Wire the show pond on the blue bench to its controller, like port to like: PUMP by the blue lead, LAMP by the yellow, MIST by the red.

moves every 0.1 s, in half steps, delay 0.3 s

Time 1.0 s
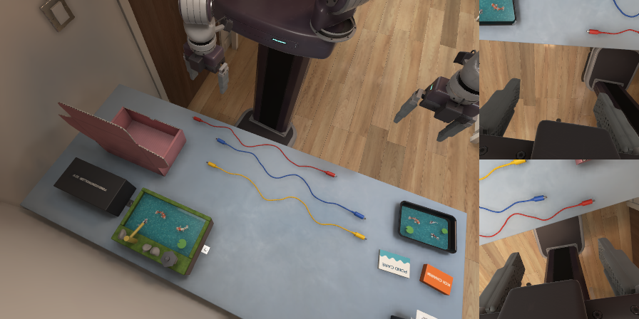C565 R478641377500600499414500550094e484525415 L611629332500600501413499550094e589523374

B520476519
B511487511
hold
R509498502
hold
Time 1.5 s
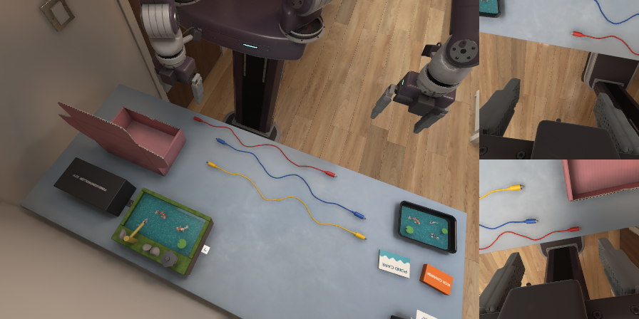C565 R461641367501600499409501542094e462524404 L598629336500600501409500541094e571523376

hold
hold
hold
hold
hold
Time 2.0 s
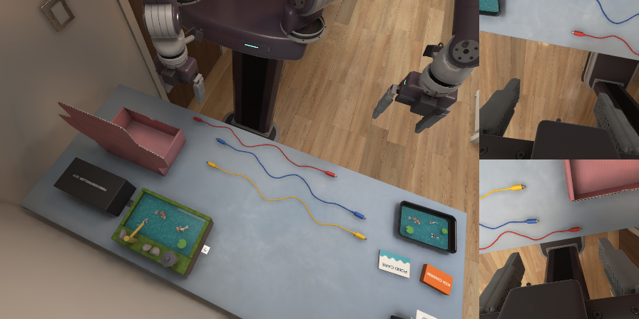C565 R463641367500600499409500541094e462525404 L600629336499600501409499541094e571523376

hold
hold
R492508500502500500496 L498514490500490500495
R485518497504500497488 L497532476498476500484
R480530492505500497500 L499554457496462501500
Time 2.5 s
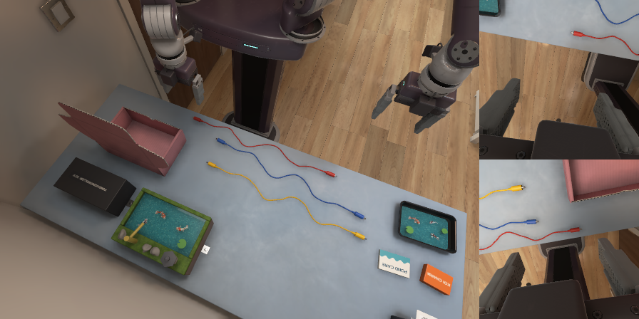C565 R463641367500600499409500541094e462525404 L600629336499600501409499541094e571523376

R475538489505500497491 L501566445496454501489
R473542489505500497500 L500576439496448499500
R474542491505498497492 L500576439496446499489
R474544491508498498500 L500576441494446499500
R474544493508500498492 L500574443494448499489
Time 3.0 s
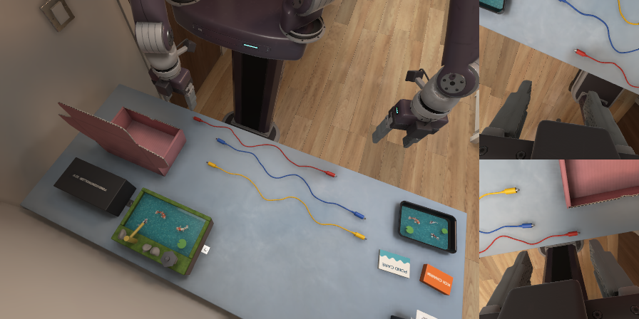C565 R458649364503600504409501541073e458531396 L600644325499600499400499508067e576533364

R474544493505500497500 L500578443493446497500
R476544491505500497493 L500578443493446497491
R476544491505498497500 L502578442493446497500
R478546492505498497500 L501580445493446497500
R481546496505500497500 L501582447495446497500
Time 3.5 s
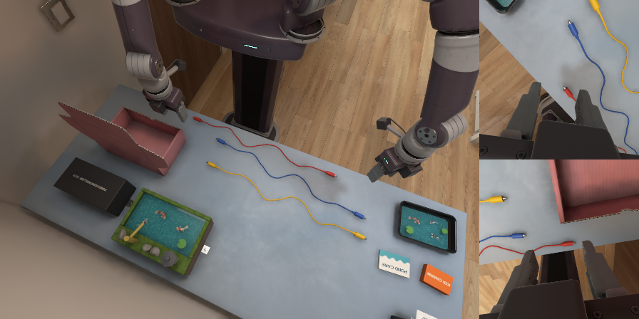C565 R452660362505599510409500541050e454540388 L600662311501600497406500466036e579547352

R483546497506500499500 L502580451495448497500
R487542498506500499500 L502572461495454497500
R492534500504500499500 L501560473495462497500
R496524501502500500500 L499544486495472497500
R498516502502500500500 L501528494496482499500
